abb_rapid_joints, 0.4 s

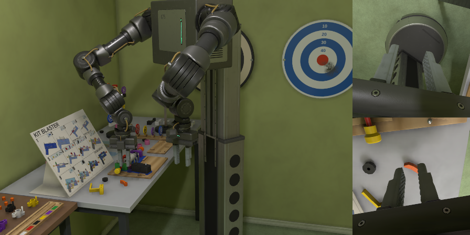R joints 64 7 -126 96 -53 -29 -52, 334 -90 86, 0 0 -100, -76 65 0, 20. L joints 67 34 -124 132 -65 -45 29, 249 250 181, 0 0 -100, 42 -91 0, 37. Torso joints 933. Base. Camera 992 1447 716, -50 -83 -25, -85 52 -3
T_ROB_R: MoveAbsJ [64.3,6.8,-125.6,95.7,-53.4,-29.0,-51.6], vmax, fine, tool0;
T_ROB_R: g_MoveTo 20.2;
T_ROB_L: MoveAbsJ [67.3,34.3,-124.1,132.4,-65.1,-44.6,28.7], vmax, fine, tool0;
T_ROB_L: g_MoveTo 37.5;
Set_torso [932.7];
Set_base [0.0,0.0,0.0];

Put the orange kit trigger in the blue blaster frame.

T_ROB_R: MoveAbsJ [64.9,3.3,-125.8,90.9,-53.0,-25.6,-88.9], vmax, fine, tool0;
T_ROB_L: MoveAbsJ [67.4,34.3,-124.1,132.5,-65.3,-44.6,29.0], vmax, fine, tool0;
Set_torso [931.8];
